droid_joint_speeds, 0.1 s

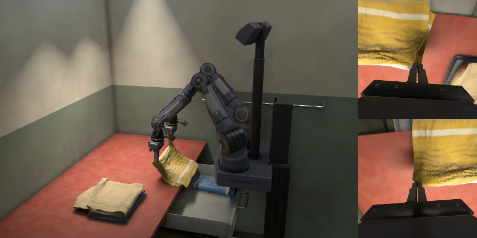R joints 0 43 15 100 -44 48 44, 489 -126 945, 7 0 -100, 0 100 0, 3. L joints -49 58 -57 100 37 44 -19, 489 132 944, 7 0 -100, 0 100 0, 4. Torso joints 583. Base. Camera -140 1778 1768, 27 -91 -32, -96 -28 -2

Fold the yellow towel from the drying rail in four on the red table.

[0.04, 0.39, -0.01, -0.55, 0.02, 0.14, -0.20, 1.00, 0.31, 0.29, 0.08, -0.52, 0.07, 0.15, 0.02, 0.97, -0.010, 0.000, 0.000, 0.00]
